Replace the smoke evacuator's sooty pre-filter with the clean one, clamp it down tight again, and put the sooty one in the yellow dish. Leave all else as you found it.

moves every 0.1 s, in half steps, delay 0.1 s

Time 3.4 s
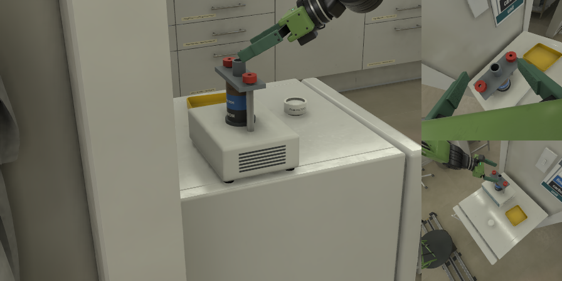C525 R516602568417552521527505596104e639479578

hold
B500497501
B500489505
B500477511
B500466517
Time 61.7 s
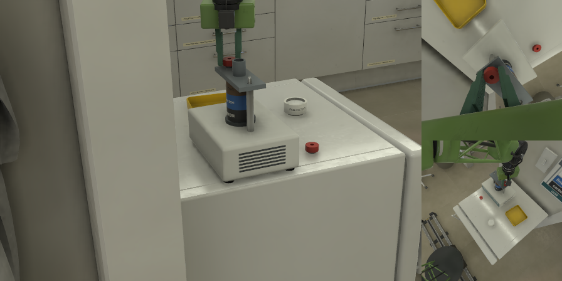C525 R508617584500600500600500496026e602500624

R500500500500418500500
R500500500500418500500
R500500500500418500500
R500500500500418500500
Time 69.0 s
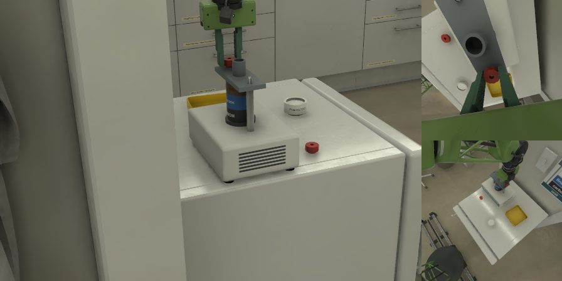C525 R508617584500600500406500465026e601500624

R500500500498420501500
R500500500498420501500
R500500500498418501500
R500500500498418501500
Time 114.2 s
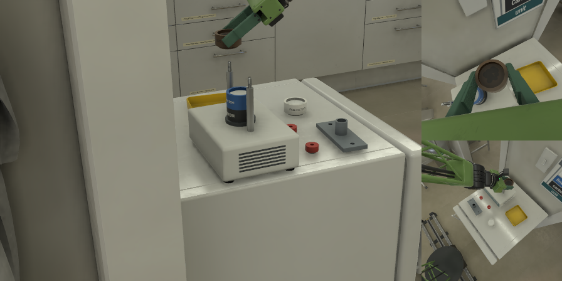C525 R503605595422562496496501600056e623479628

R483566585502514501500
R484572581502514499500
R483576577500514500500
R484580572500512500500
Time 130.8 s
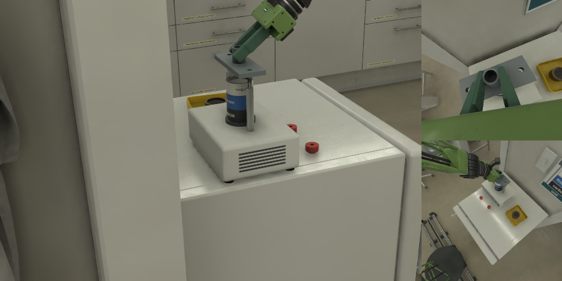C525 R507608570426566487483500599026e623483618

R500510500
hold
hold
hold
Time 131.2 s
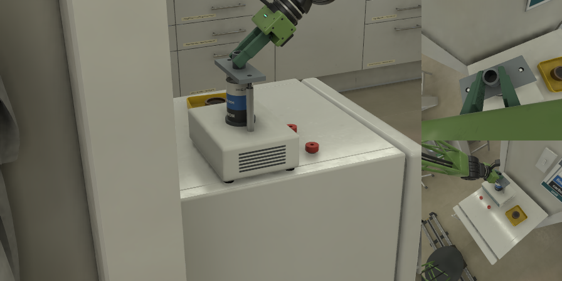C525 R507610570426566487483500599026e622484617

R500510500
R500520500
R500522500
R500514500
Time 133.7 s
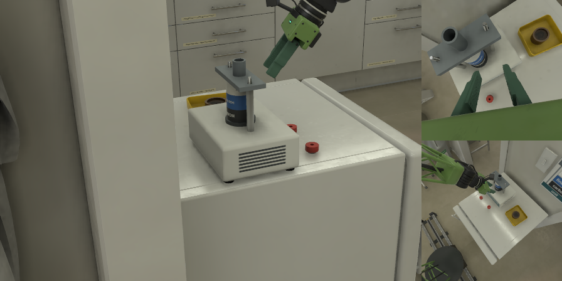C525 R528622583444583499498500600045e627480620

R528554530500514475500
R528554528498514476500
R526556528497516474500
R525560526497516472500
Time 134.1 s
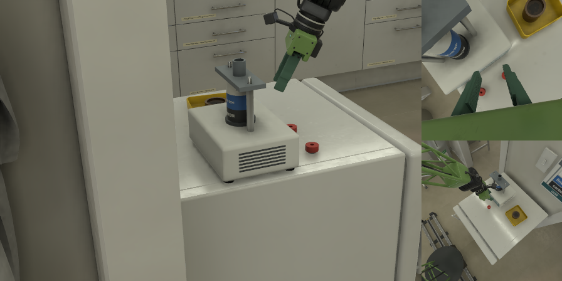C525 R535635591462592503510500600045e619485621

R525562525497518472500
R526564520494518470500
R524564514493520467500
R520562511491520465500
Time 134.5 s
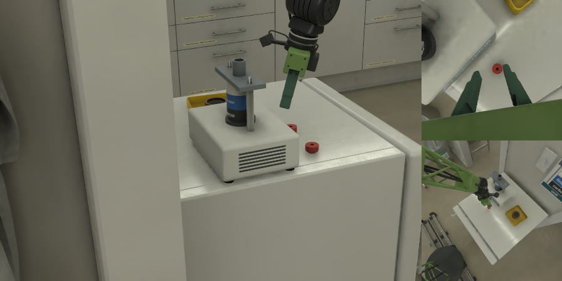C525 R539646595480598504521500598045e613490622

R512550505491516473500
R508534500494510485500
R504514499498504492500
hold
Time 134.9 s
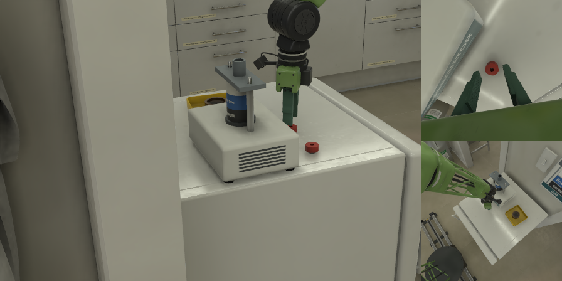C525 R542657596498600500532500595045e603498623

R501502502
hold
hold
hold
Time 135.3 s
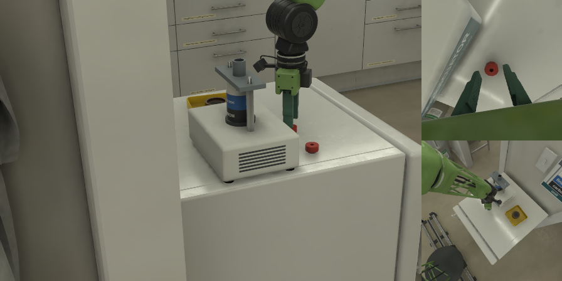C525 R542658596500600500532500595045e603499623

R500514500500500500495
R499530498
R499532498
R500524500
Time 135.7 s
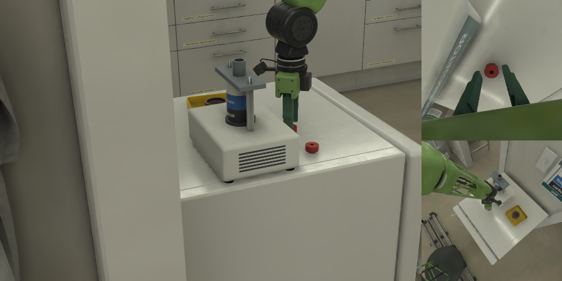C525 R542661596500600500532500595040e601501622

R501514502
hold
hold
R500498500500500500478
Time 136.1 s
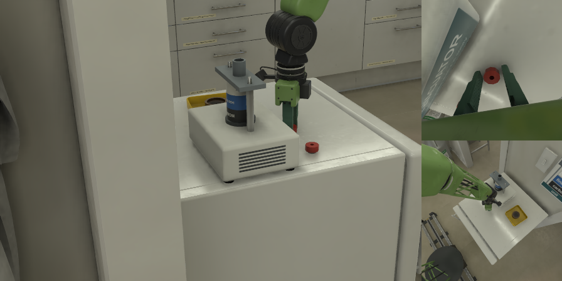C525 R542664596500600500532500595040e599503621

hold
hold
hold
hold
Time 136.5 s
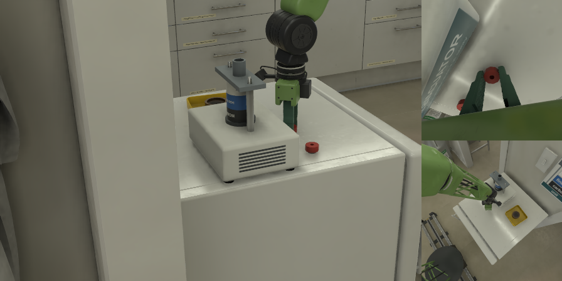C525 R542664596500600500532500595027e599503621

hold
hold
hold
R500478500500498500500
R499454498500496500500
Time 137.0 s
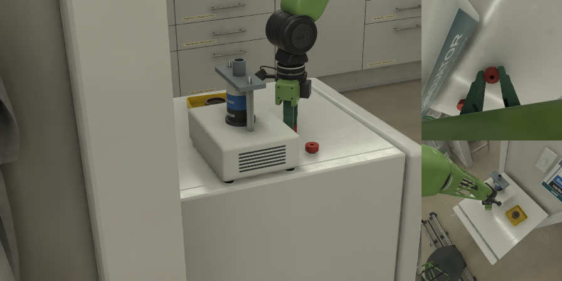C525 R542664596500600500532500595027e600502622

R495426497500490500500
R488410495500484500500
R478396493500480500500
R469394492500476500500
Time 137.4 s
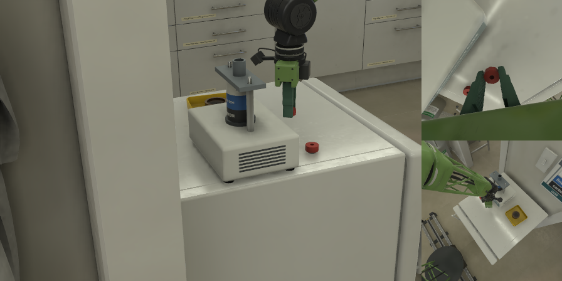C525 R541650596500600500526500597027e606495624

R459400486500472500500
R450404482500472500500
R439410479500472500500
R428420475500474500500
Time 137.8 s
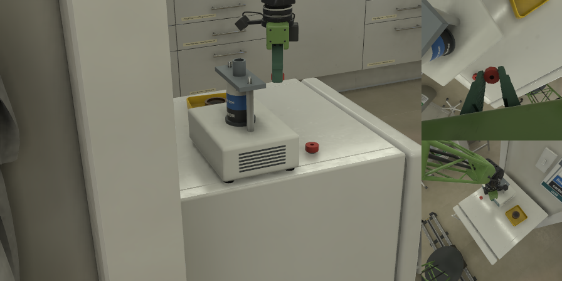C525 R533628593500600500506500600027e612488627

R423432473500476500500
R420446471500478500500
R425468474500484500500
R436486477500488500500
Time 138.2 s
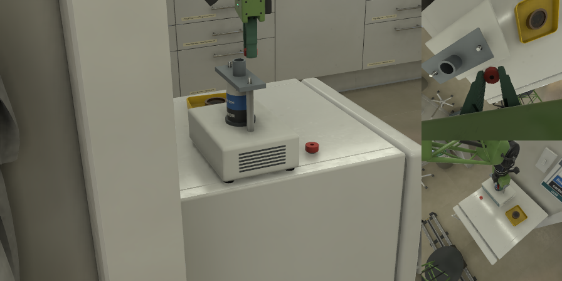C525 R515611587500600500487500599027e607493626

R459506486
R480518493
R493514498499498502500
hold
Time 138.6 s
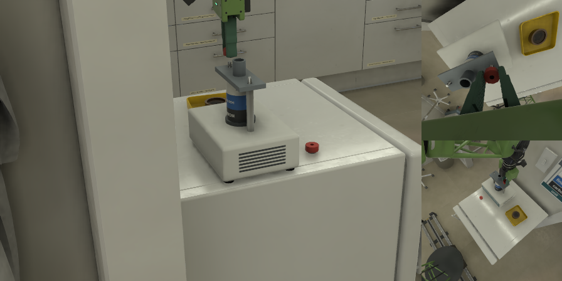C525 R508612584500600500483500599027e603498625

hold
hold
R500510500
R500516500
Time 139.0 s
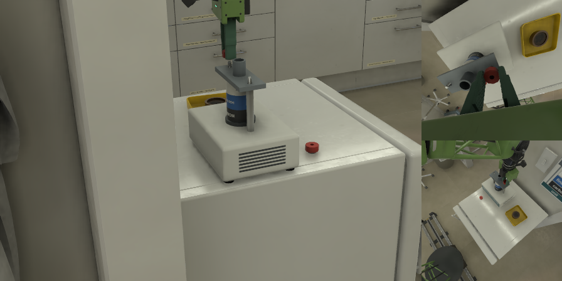C525 R507613584500600500482500598027e603498625

R500512500
hold
hold
R500500500
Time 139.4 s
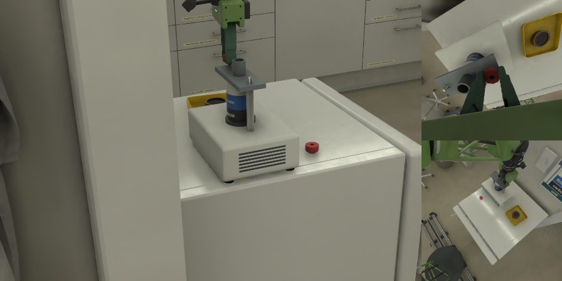C525 R508615584500600500482500598027e602499624

R500502500
R500506500
R500510500500506500500
R500508500500534500500
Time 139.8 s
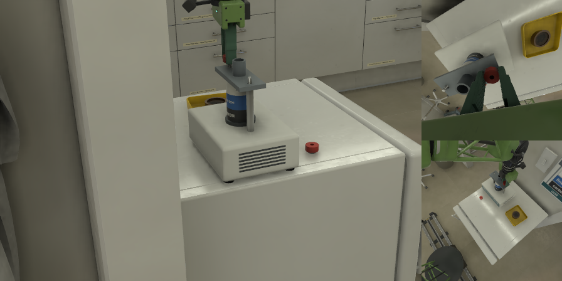C525 R507616584500600500484500599027e602499624

R500502500500566500500
R500502500500582500500
R500502500500584500500
R500502500500584500500
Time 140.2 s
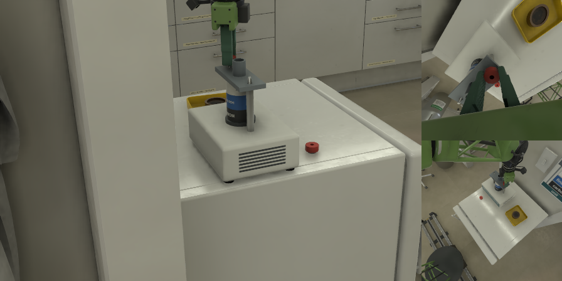C525 R507616584500600500529500596026e602499624

R500502500500584500500
R500502500500584500500
R500502500500584500500
R500502500500586500500
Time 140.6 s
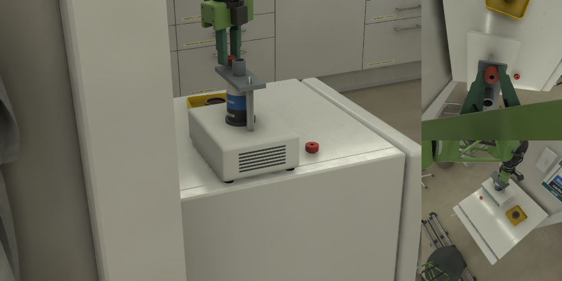C525 R508616584500600500579500562026e602499624

R500502500500586500500
R500502500500584500500
R500502500500584500500
R500502500500584500500
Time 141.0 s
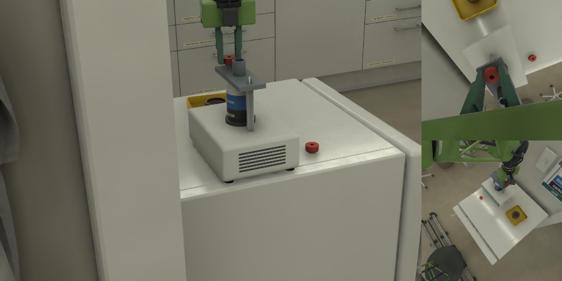C525 R508616584500600500600500496026e602499624

R500502500500584500500
R499502498501584502500
R498502499501584502500
R498502501500584500500
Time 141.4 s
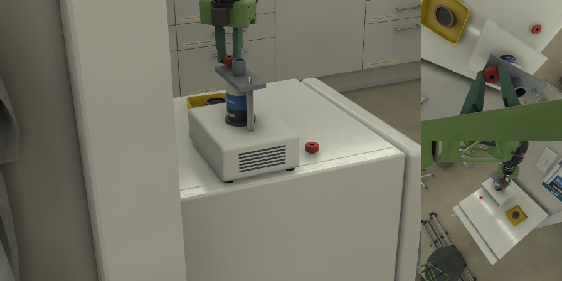C525 R508616584500600500584500446026e602499624

R498502501501586502500
R498502501501586502500
R498502501500584500500
R498502501500584500500
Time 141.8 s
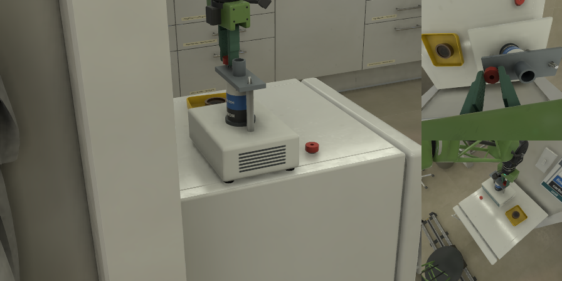C525 R508616584500600500536500407026e602499624

R498502501501584502500
R498502501500584500500
R498502501500584500500
R498502501501584502500
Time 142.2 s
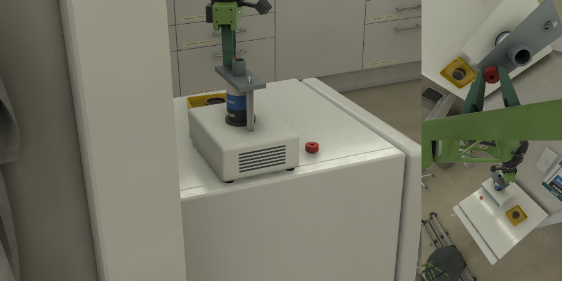C525 R508616584500600500476500403026e602499624

R498502501500584500500
R498502501500584500500
R498502501500582500500
R499502502500582500500
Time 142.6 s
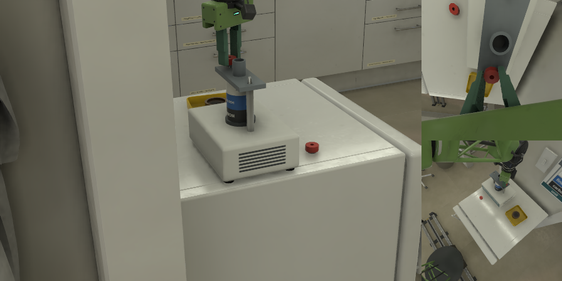C525 R508616584500600500424500435026e602499624

R499502502502584499500
R499502502502584499500
R499502502500584500500
R499502502500584500500
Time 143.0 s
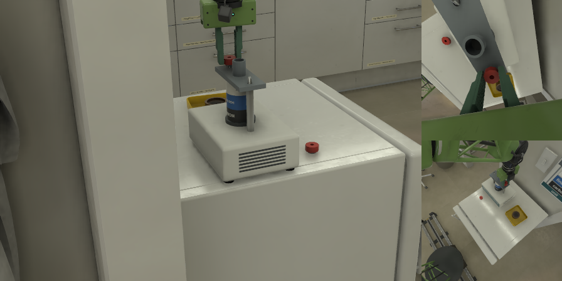C525 R508616584500600500400500491026e602499624

R501502502502584499500
R501502502500582500500
R501502502500582500500
R501502502500584500500
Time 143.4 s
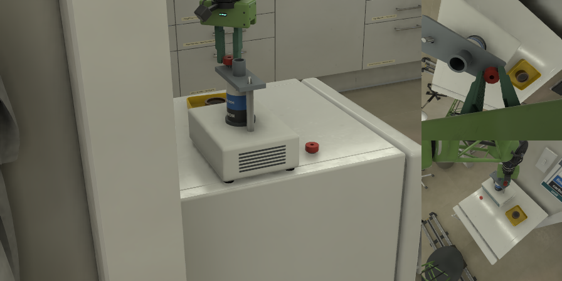C525 R508616584500600500414500550026e602499624

R501502502500574500500
R501502502500542500500
R501502502500514500500
hold
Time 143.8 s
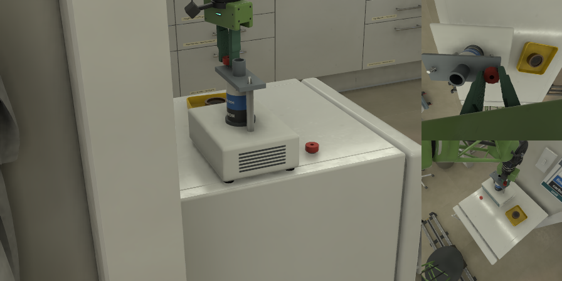C525 R507616584500600500442500582026e602499624

hold
R500500500500500500500
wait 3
R500500500500500500510
hold
